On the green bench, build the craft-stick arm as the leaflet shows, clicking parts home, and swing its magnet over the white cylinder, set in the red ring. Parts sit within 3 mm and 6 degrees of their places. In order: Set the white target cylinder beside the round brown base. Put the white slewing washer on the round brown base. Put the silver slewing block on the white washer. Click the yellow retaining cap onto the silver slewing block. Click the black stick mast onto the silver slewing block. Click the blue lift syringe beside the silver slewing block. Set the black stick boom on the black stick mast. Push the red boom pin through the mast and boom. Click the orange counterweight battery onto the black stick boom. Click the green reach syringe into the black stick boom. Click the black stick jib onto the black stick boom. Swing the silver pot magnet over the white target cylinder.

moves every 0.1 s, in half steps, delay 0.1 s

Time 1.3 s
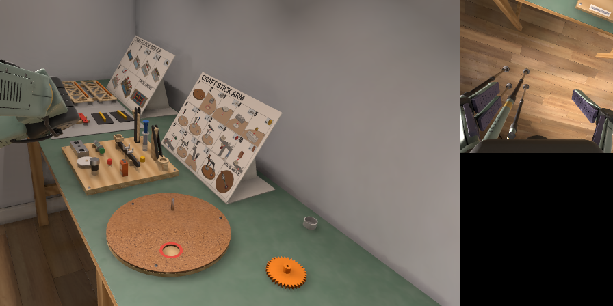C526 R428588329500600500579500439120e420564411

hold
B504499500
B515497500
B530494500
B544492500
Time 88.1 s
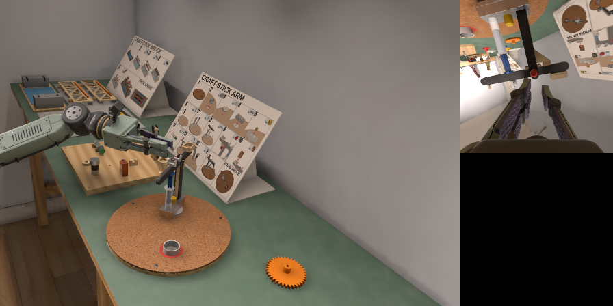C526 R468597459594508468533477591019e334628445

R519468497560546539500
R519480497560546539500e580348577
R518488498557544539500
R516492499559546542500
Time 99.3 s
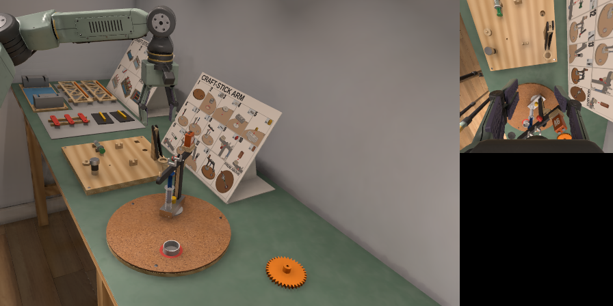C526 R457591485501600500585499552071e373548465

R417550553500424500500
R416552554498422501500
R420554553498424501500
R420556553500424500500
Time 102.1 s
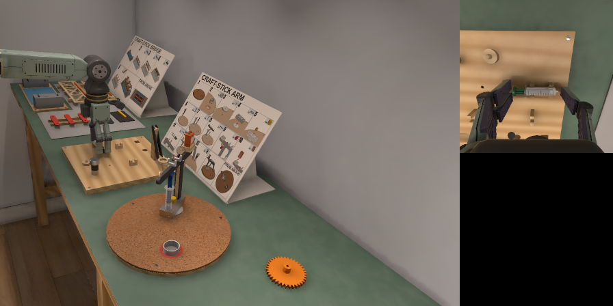C526 R407633518500600500441500581086e339567458

hold
hold
hold
R500496500
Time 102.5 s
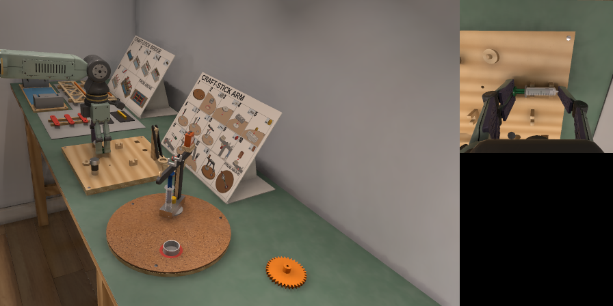C526 R407633518500600500441500581079e339566458

R500476500
R500456500
R500446500
R500452500
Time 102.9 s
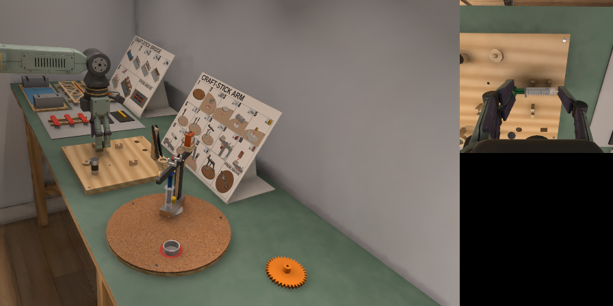C526 R406627518500600500441500581078e339564458

R500472500
hold
hold
hold
hold
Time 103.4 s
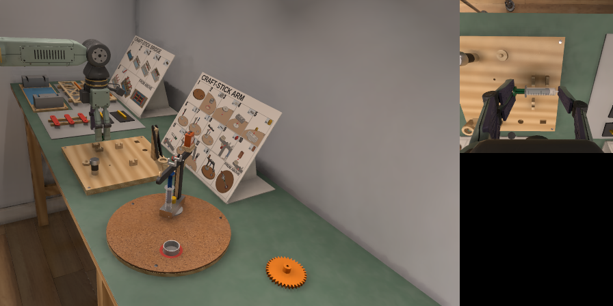C526 R406622518500600500441500581078e340561457

R514492486500506500500
R529482468500512500500
R549472448500518500500
R562464435500522500500
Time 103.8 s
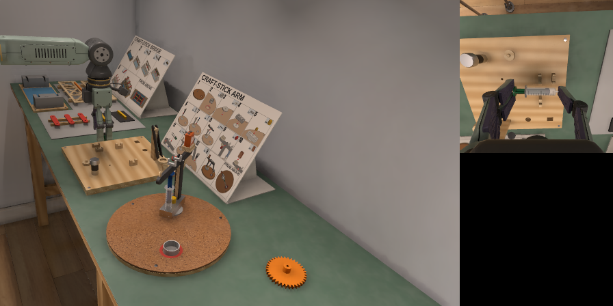C526 R411619514500600500446500584078e340560457

R568460426500526500500
R568462426497526499500
R572460424497528499500
R572462424498528501500e533504521
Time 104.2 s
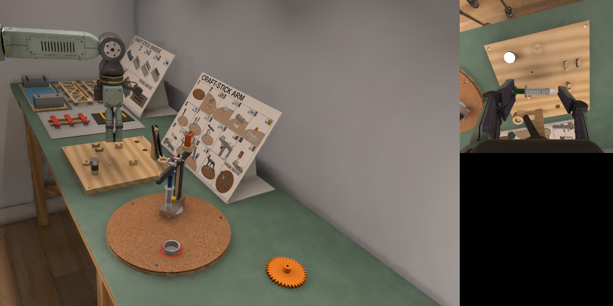C526 R425611498500600500463500593078e344555457

R572462424500526500500e537512526
R571464426499526498500
R573462425497526499500
R570464425498526501500
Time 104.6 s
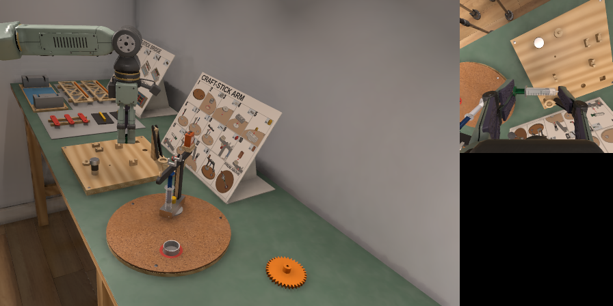C526 R440603482500600501482499598078e352554461

R572464424500528500500
R570466425499528498500
R570468425499526498500
R572470424500526500500e578496516
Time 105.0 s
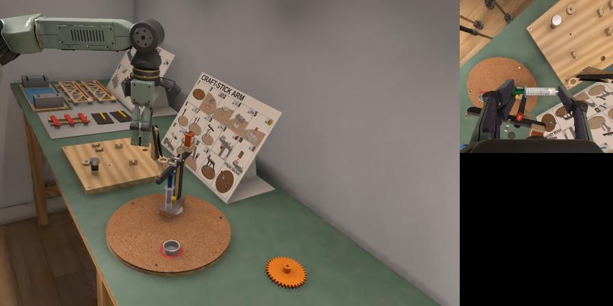C526 R455595465500600500502500600078e365549464

R573474422500528500500e588510521
R571478426499526498500e585506513
R561488436499522498500
R546502450500518500500
